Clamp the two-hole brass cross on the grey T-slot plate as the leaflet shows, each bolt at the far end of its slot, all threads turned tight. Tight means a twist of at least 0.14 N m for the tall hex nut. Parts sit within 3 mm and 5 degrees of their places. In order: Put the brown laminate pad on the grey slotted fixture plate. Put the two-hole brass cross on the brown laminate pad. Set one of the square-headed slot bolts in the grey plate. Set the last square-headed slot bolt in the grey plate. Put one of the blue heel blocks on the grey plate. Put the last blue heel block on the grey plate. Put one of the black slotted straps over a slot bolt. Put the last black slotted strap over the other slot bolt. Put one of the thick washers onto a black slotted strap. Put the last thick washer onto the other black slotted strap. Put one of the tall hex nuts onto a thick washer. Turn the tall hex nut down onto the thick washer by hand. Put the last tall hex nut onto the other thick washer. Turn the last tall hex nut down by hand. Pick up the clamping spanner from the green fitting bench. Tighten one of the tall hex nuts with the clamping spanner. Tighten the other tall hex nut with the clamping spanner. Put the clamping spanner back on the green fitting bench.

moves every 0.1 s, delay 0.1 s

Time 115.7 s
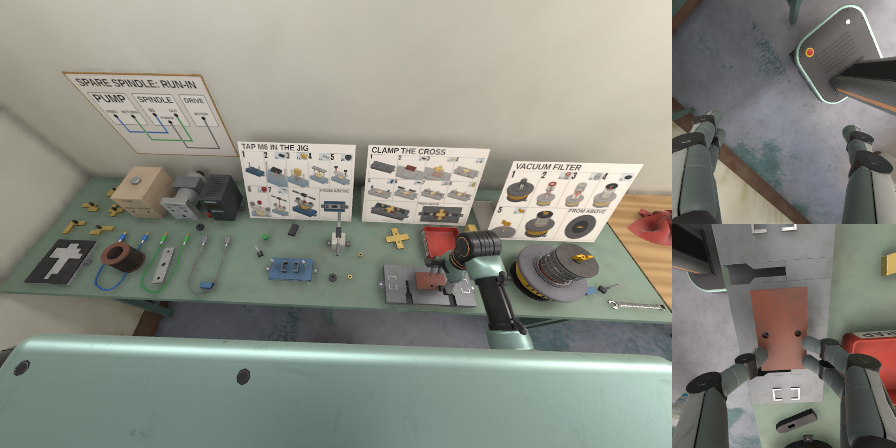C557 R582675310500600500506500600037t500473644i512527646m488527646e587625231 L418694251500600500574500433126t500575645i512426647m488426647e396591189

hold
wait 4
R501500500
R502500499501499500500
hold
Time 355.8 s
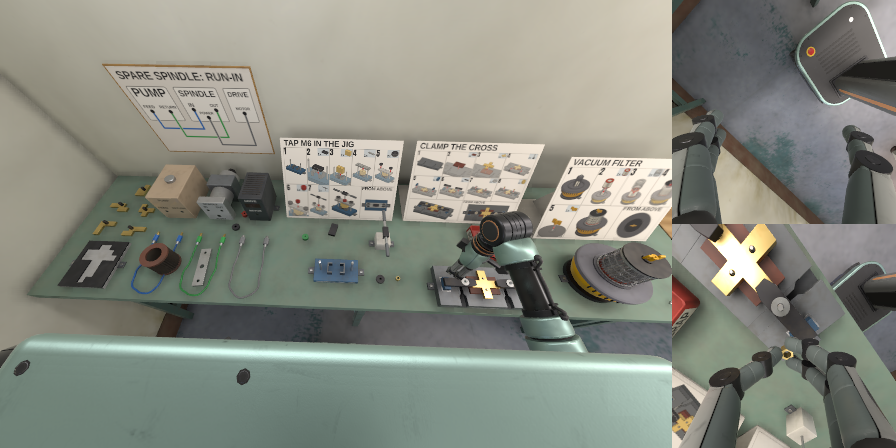C557 R593662313500600500438500421002t500490646i512509647m488509647e601618236 L418694251500600500574500433126t500575645i512426647m488426647e396592189

R517497487500477500500
R514498490500482500500
R509500493500488500500
R505503496500493500500
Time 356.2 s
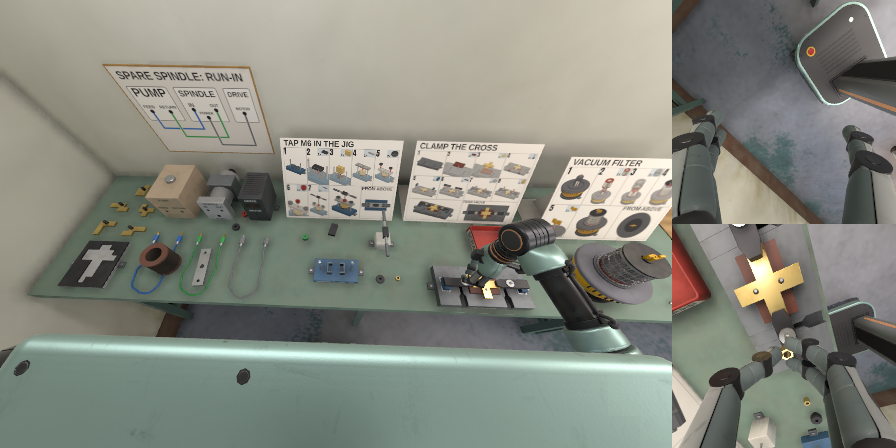C557 R600661308500600500467500406002t500490646i512509647m488509647e615607231 L418694251500600500574500433126t500575645i512426647m488426647e396592189

R502506498
R501506499
hold
hold
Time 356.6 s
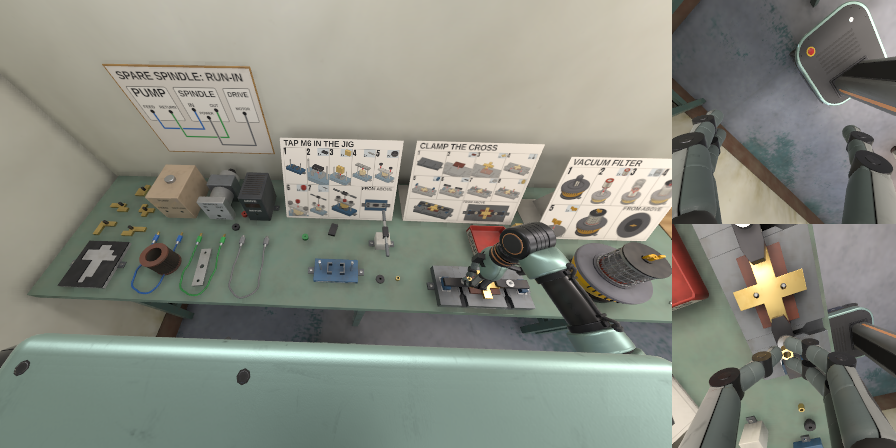C557 R601664307500600500471500404002t500490646i512509647m488509647e616606229 L418694251500600500574500433126t500575645i512426647m488426647e396592189

hold
hold
hold
R499499500
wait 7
R501500500
hold
R500502499
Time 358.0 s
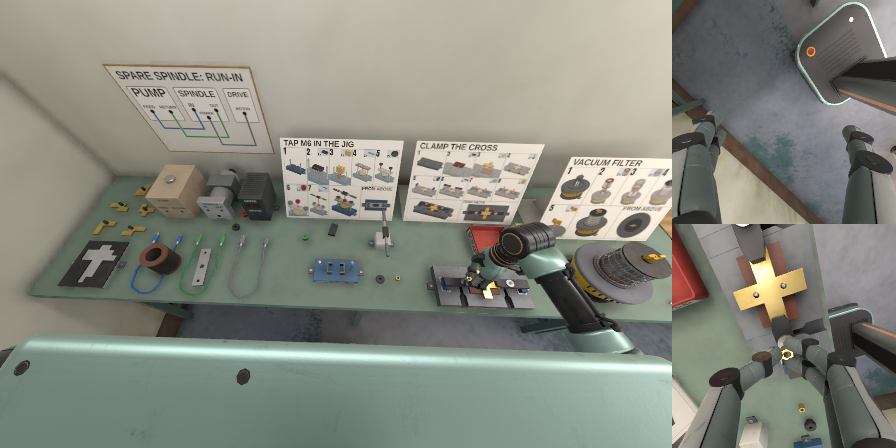C557 R601664307500600500470500404002t500490646i512509647m488509647e616606229 L418694251500600500574500433126t500575645i512426647m488426647e396592189

R500504499
R500504500
R500503500
R500503500
